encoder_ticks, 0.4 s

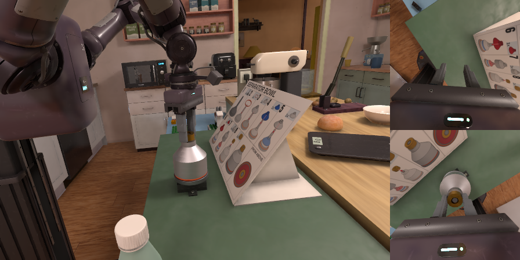R joints -51 143 61 126 -69 23 36, 380 -134 985, -1 0 -100, -65 -76 0, 33. L joints 133 33 -124 118 -66 27 41, 420 133 1002, 0 0 -100, 77 -64 0, 40. Torso joints 700. Base. Camera 291 -671 1179, 19 93 -32, 97 -22 -7
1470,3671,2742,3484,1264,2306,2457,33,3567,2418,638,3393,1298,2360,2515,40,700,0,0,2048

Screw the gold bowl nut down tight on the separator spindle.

1469,3670,2742,3485,1262,2302,2644,23,3566,2417,637,3393,1298,2360,2515,40,700,0,0,2048
